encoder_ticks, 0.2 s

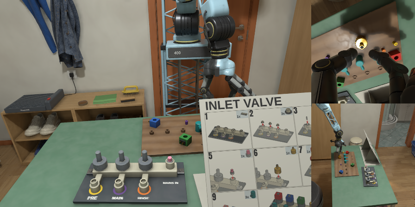R joints 7 30 20 129 -17 21 -46, 552 108 106, 3 7 -100, 30 95 7, 24, tips 0 -25 176, 30 125 157, 0 23 178, -30 125 157. Torso joints 556. Base. Camera 1335 -63 458, -90 -10 -42, -9 99 -6
2124,2392,2272,3516,1854,2286,1524,24,0,-25,176,30,125,157,0,23,178,-30,125,157,556,0,0,2048

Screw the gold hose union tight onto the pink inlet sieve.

2111,2412,2256,3514,1844,2267,1532,24,0,-24,176,30,125,157,0,23,178,-30,124,157,556,0,0,2048
